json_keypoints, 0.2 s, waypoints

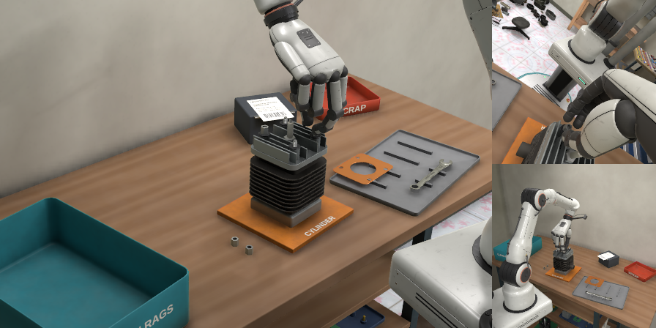R 483 143 215, 0 0 -100, -97 -24 0, 13, tips 21 49 177, 33 84 178, 8 84 178, -14 57 94, -30 55 84. Base. Camera -661 964 904, 75 -44 -49, -49 -87 2
{"arm": {"points": [482.4, 143.1, 335.3, 499.1, 146.7, 215.3, 466.9, 138.8, 215.2], "thumb": [20.8, 49.4, 176.7], "index": [33.4, 84.0, 178.3], "middle": [8.4, 83.7, 177.6], "ring": [-14.1, 57.3, 94.1], "little": [-30.0, 55.4, 84.3]}, "base": [0.0, 0.0, 0.000]}

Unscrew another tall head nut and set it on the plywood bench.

{"arm": {"points": [483.1, 140.7, 332.5, 497.3, 140.4, 212.5, 469.7, 142.6, 212.4], "thumb": [21.8, 54.4, 176.7], "index": [33.4, 78.0, 178.4], "middle": [9.4, 79.7, 177.6], "ring": [-14.1, 57.4, 94.0], "little": [-29.8, 55.3, 83.9]}, "base": [-0.4, 0.0, 0.000]}
